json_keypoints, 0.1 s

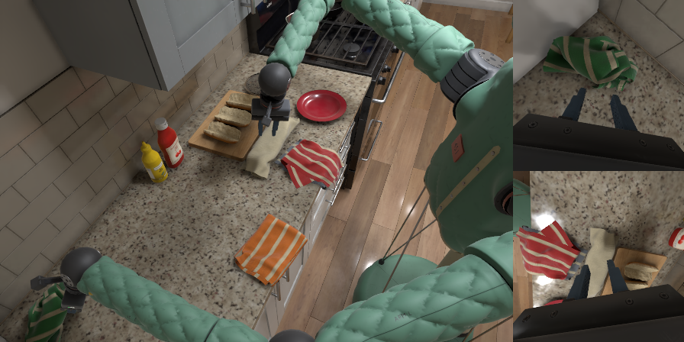R 655 -208 633, 16 -8 -98, 98 11 15, 32. L 1150 301 509, 51 8 -86, 13 -99 -1, 46. Base. Camera 572 565 1366, 11 -64 -76, -99 -7 -8
{"right": {"points": [636.4, -198.4, 751.5, 629.9, -210.6, 629.5, 680.9, -205.0, 637.2]}, "left": {"points": [1088.6, 292.1, 612.3, 1153.9, 268.6, 509.1, 1145.6, 333.8, 509.8]}, "base": [0.0, 0.0, 0.000]}

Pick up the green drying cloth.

{"right": {"points": [636.3, -198.6, 751.5, 629.8, -210.6, 629.5, 680.7, -205.1, 637.3]}, "left": {"points": [1092.7, 280.7, 588.8, 1167.8, 265.0, 490.9, 1153.4, 329.1, 491.6]}, "base": [0.3, 0.0, 0.000]}
